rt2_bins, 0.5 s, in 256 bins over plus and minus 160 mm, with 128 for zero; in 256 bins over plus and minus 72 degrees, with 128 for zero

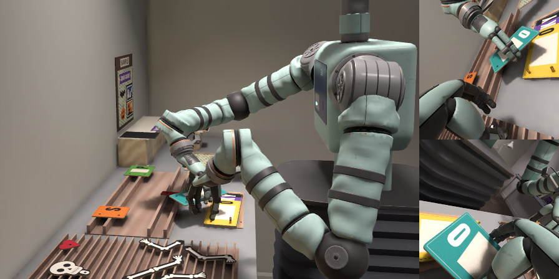R 379 -56 62, -8 -1 -100, -63 78 4, 81, tips 13 -11 103, 17 84 105, 3 85 105. L 347 120 87, 1 0 -100, -79 61 0, 32, tips 13 -17 104, 20 -62 105, 6 -62 105. Base. Camera 260 1084 505, 8 -97 -25, -100 -9 2

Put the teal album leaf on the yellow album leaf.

0 111 122 127 127 129 182 41 128 128 128 128 128 128 128 128 128 128 128 128 128 128 128 153 128 128 128 128 128 128 128 128 128 128 128 128
